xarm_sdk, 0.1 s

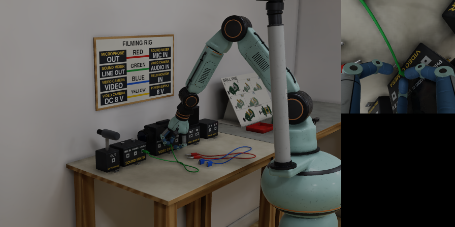R 493 120 42, 37 0 -93, 93 4 37, 24, tips 0 -18 133, 11 15 131, -12 19 132. Base. Camera -744 1526 603, 65 -73 -21, -75 -66 0
arm.set_servo_cartesian([493.0, 119.7, 41.6, 158.4, 0.7, 92.2])
arm.set_gripper_position(141)
arm.move_thumb(0.0, -18.1, 132.6)
arm.move_index(10.6, 15.3, 130.6)
arm.move_middle(-12.5, 18.8, 132.2)
base.move(0.0, 0.0, 0.0)

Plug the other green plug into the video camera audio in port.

arm.set_servo_cartesian([485.2, 119.4, 49.6, 158.6, 0.7, 92.2])
arm.set_gripper_position(155)
arm.move_thumb(0.0, -17.9, 132.5)
arm.move_index(13.6, 16.3, 131.6)
arm.move_middle(-13.5, 16.8, 132.2)
